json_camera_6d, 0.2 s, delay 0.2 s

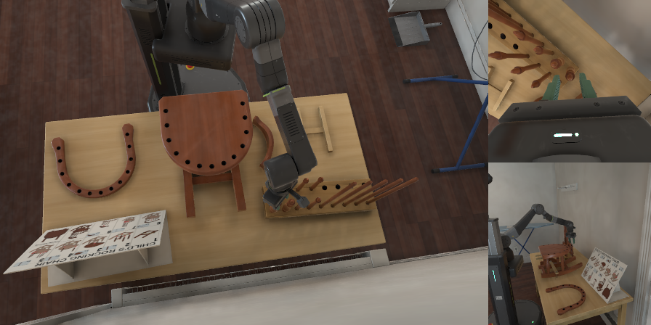R 118 122 1118, 11 45 89, -64 72 -28, 38. Base. Camera 1303, 7 -31 -95
{"arm": {"position": [0.118, 0.122, 1.118], "rotation": [0.764, 0.533, -0.364, -0.635, 0.719, -0.281], "gripper": 0.038}, "base": [0.000, 0.000, 0.000]}

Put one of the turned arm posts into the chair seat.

{"arm": {"position": [0.114, 0.133, 1.154], "rotation": [0.762, 0.528, -0.374, -0.636, 0.720, -0.278], "gripper": 0.038}, "base": [0.000, 0.000, 0.000]}
